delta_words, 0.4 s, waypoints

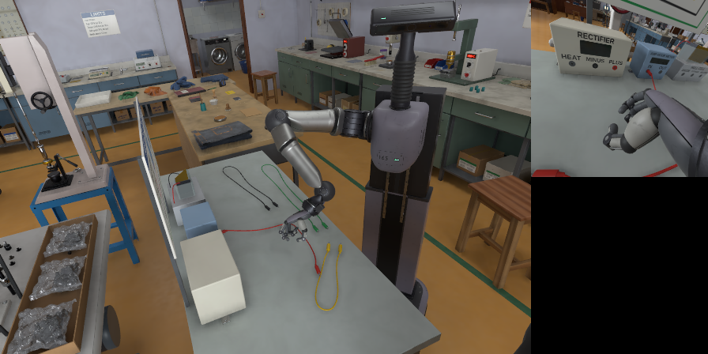R 21 722 822, -13 84 -53, -96 2 27, 13, tips 14 21 90, 14 58 91, 5 36 62, -8 34 55. Base. Camera 1606, -5 49 87, 100 10 0

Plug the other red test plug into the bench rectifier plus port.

R right 65 down 21 near 43 tipnear 1 ccw 24 tipleft 2 open 1t500500500i500500500m500500500r500500499 B500500500
